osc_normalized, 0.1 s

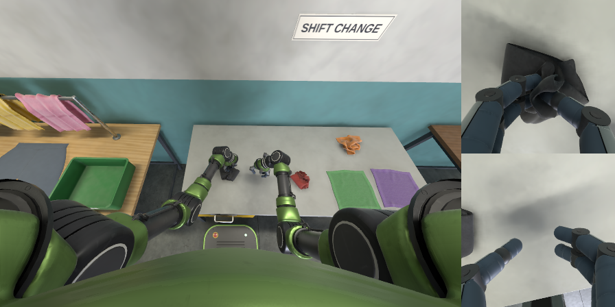R 471 -176 902, 0 0 -100, -25 -97 0, 37, tips 0 -27 145, 12 27 146, -12 27 146. L 525 13 855, -4 14 -99, 33 -93 -14, 0, tips 0 9 144, 12 -5 147, -12 -4 147. Base. Head 0 60. Camera 100 -1 1796, 50 0 -87, 0 -100 0

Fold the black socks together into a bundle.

[0.000, 0.000, 0.000, 0.000, 0.000, 0.000, 0.42, 0.000, 0.000, 0.000, 0.000, 0.000, 0.000, 0.000, 0.000, 0.000, 0.005, -0.010, -0.004, 0.000, 0.000, 0.000, 1.00, 0.000, 0.007, 0.007, 0.000, -0.010, 0.005, 0.000, 0.000, 0.000, 0.000, 0.000, 0.000, 0.000, 0.000]
